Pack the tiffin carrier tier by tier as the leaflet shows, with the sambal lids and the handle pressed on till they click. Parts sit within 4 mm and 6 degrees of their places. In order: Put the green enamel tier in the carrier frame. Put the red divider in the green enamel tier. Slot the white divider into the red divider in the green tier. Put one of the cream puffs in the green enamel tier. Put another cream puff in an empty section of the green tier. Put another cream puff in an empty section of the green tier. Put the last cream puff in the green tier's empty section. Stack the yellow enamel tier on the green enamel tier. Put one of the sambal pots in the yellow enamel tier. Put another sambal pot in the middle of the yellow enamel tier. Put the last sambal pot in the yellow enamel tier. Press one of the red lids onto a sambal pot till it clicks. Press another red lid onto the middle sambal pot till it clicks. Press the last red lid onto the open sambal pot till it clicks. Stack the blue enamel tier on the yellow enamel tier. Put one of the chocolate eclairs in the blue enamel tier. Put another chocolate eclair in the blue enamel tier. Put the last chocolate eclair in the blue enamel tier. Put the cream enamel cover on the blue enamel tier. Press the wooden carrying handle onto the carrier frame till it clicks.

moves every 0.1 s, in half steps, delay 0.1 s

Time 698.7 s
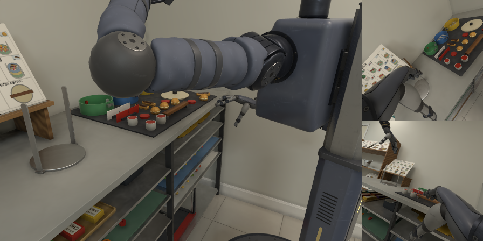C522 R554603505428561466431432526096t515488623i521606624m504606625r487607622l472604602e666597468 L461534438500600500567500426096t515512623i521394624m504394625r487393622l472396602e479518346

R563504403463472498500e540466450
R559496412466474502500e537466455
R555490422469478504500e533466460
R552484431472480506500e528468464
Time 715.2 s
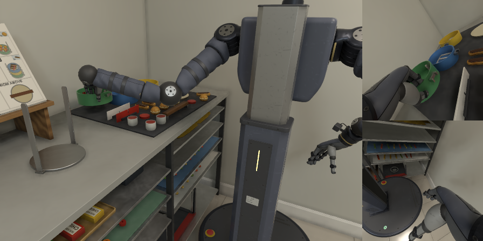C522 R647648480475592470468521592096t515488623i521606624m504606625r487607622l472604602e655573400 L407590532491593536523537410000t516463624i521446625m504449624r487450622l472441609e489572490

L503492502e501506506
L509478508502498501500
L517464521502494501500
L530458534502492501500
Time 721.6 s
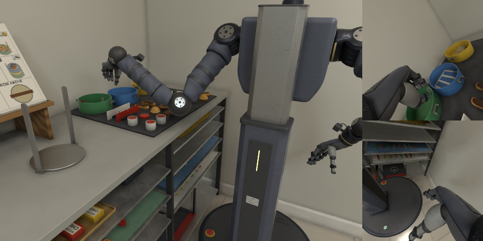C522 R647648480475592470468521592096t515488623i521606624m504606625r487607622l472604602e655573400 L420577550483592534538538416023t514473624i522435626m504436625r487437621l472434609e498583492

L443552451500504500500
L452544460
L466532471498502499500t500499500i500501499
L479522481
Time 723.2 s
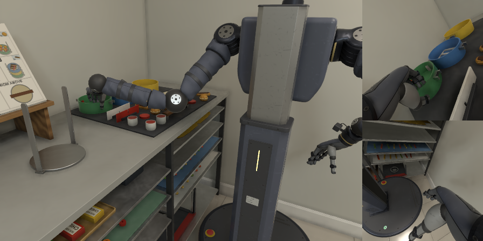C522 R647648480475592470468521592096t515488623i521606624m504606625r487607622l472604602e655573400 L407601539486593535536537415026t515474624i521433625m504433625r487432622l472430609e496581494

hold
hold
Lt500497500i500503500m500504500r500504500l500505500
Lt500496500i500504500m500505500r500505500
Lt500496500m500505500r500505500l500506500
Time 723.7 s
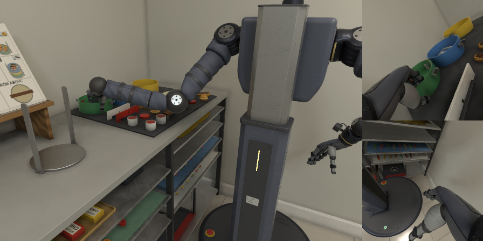C522 R647648480475592470468521592096t515488623i521606624m504606625r487607622l472604602e655573400 L406602539486593535536537415025t515473624i521434625m504434625r487433622l472432609e496582494

Lt500496500i500504500m500505500r500505500l500506500
Lt500497500i500504500m500505500r500505500l500506500
Lt500497500i500504500m500505500r500505500
Lt500496500i500504500m500505500r500505500l501500500
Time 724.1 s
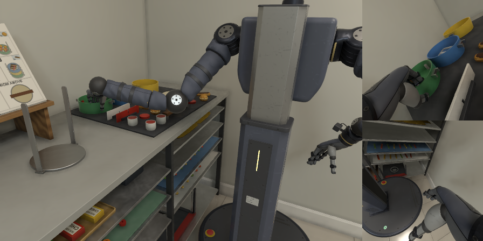C522 R647648480475592470468521592096t515488623i521606624m504606625r487607622l472604602e655573400 L406602539486593535536537415012t515468624i521440625m504442625r487441622l472440610e496581494

Lt500496500i500504500m500505500r500505500
Lt500496500i500504500m500505500r500505500
Lt500500501i500504500m500504500r500504500
Lt500501500i500505500
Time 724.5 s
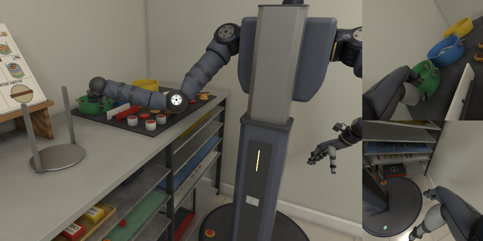C522 R647648480475592470468521592096t515488623i521606624m504606625r487607622l472604602e655573400 L406602539486593535536537415004t515465624i521444625m504448625r487447622l473439610e496581494

Lt500495498i499502499r500504500l500501500
Lt501487496i499504498m501502499
Lt502481493i499507496m501504497r501503499l500502499
L500498500t501484495m500503498r501505498
L500484500t501484494m500504498e498500503
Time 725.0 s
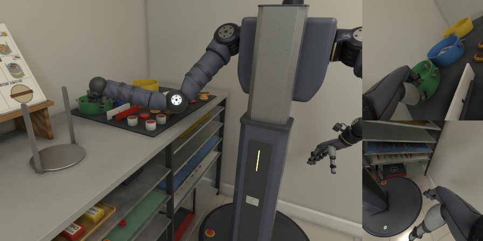C522 R647648480475592470468521592096t515488623i521606624m504606625r487607622l472604602e655573400 L406603539486593535536537415000t516462624i521446625m504450625r487449623l473440609e496581494

L500468500t501484494i500508497
L500454500i500509497
L501446498
L502452501
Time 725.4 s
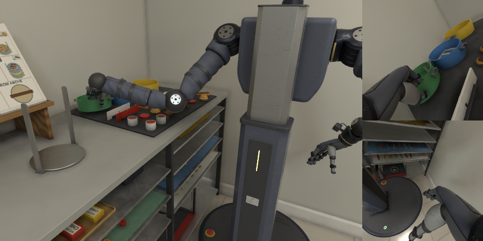C522 R647647481475592470468521592096t515488623i521606624m504606625r487607622l472604602e655573400 L406596539486593534536537414000t516462624i521445625m504450625r487450622l473441609e494579493

L500466500
L500482500
hold
hold
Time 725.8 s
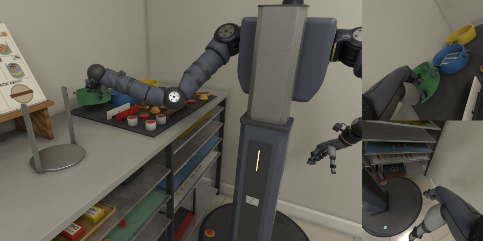C522 R647648480475592470468521592096t515488623i521606624m504606625r487607622l472604602e655573400 L406590539486593534536537414000t516462624i521445625m504450625r487450622l473441609e493578493

hold
L503484502t499484494m500503498l500499500
L507468504502500504500
L518456516502498504500
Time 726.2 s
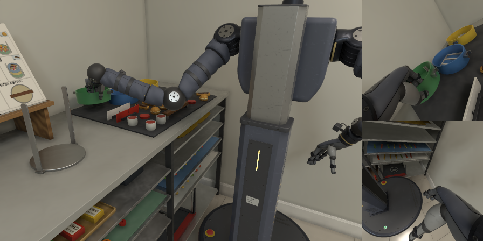C522 R647647480475592470468521592096t515488623i521606624m504606625r487607622l472604602e655573400 L407588539486593534536537414000t516462624i521445625m504450625r487450622l473441609e493578492

L531452530502496501500
L547450549502494501500
L559454564502492504500e523530512
L568462575502490504500e527536520
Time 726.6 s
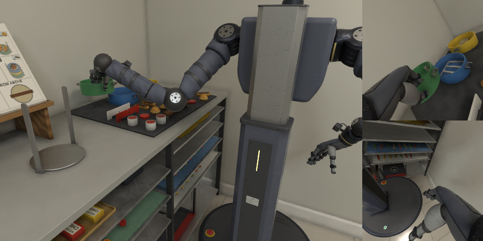C522 R647647480475592470468521592096t515488623i521606624m504606625r487607622l472604602e655573400 L414578547483593534539538416000t516462624i521445625m504450625r487450622l472440609e496581493

L573468578503488502500e526534522
L575472579503490502500e524530522
L575476579502490504500e520528527
L570480576502490504500
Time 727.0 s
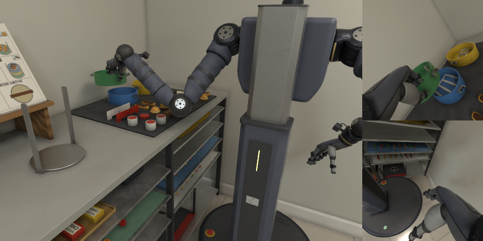C522 R647648480475592470468521592096t515488623i521606624m504606625r487607622l472604602e655573400 L429572564479592533545539420000t516462624i521445625m504450625r487450622l472440609e501588498

L564482570503490502500
L553484558503494502500
L544488545502496504500
L532492532501496503500t498484494m501502499r501505497
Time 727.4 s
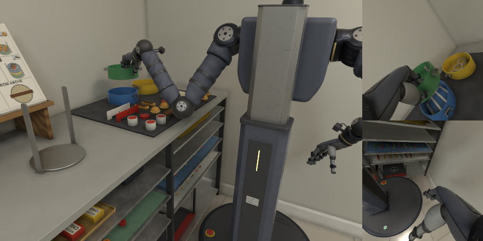C522 R647648481475592470468521592096t515488623i521606624m504606625r487607622l472604602e655573400 L442569578475591533549541423000t516462624i521445625m504450625r487450622l472440609e503591503

L520492520502496501500
L510494511
hold
hold
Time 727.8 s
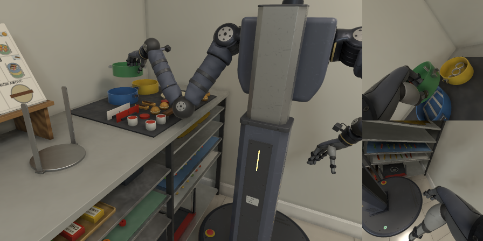C522 R647648481475592470468521592096t515488623i521606624m504606625r487607622l472604602e655573400 L445568582474591533551542425000t516462624i521445625m505450625r487450622l472440609e503592505

hold
R500498500 L501496498
R500488500e500488500 L501486498e502488501
R500474500e500474500 L501472498e501474503
R501462498e500462500 L500460500e499462502
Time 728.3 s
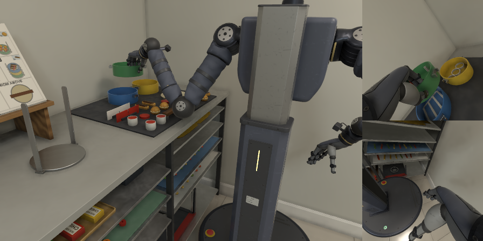C522 R647646481475592470468521592096t515488623i521606624m504606625r487607622l472604602e655571400 L445566582474591533551541425000t516462624i521445625m505450625r487450622l472440609e503589505

R501452498e501456498 L501450498e494456501
R500448500e501454498 L501446498e493454503
R500456500e500458500 L501452498e496456502
R500460500e502460501 L500456500e499458502
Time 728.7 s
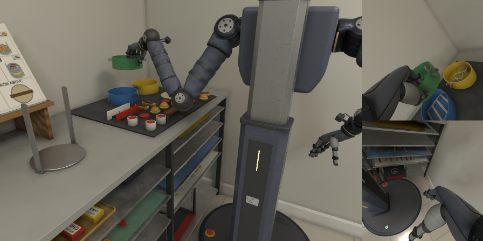C522 R647635481475592470468521592096t515488623i521606624m504606625r487607622l472604602e655561400 L445556582474591533551542425000t516462624i521445625m505450625r487450622l472440609e502580505

R500460500e502460501 L500458500e500458500
R502462501e499460502 L501460498e503460499
R500462500e499460502 L501460498e503460499
R500460500e500460500 L503458499e502460501
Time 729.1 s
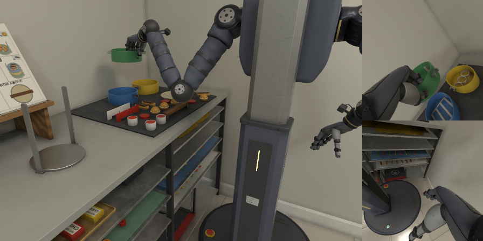C522 R647627481475592470468521592096t515488623i521606624m504606625r487607622l472604602e655553400 L445547582474591533551541425000t516462624i521445625m505450625r487450622l472440609e502571505

R501460498e500460500 L502458501e502460501
R501460498e500460500 L500458500e502460501
R500460500e500458500 L500456500e499458502
R500460500e500458500 L501456498e500458500
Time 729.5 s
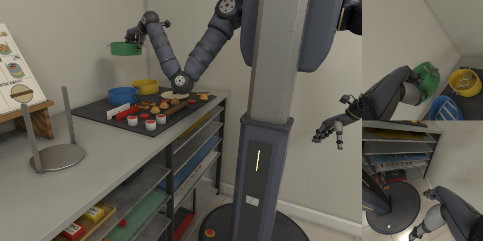C522 R647618480475592470468521592096t515488623i521606624m504606625r487607622l472604602e655544400 L445539582474591533551541425000t516462624i521445625m505450625r487450622l472440609e502562505

R500462500e499460502 L501460498e503460499
R500470500e498464503 L501468498e508464498
R502484501e498476503 L501482498e510478499
hold
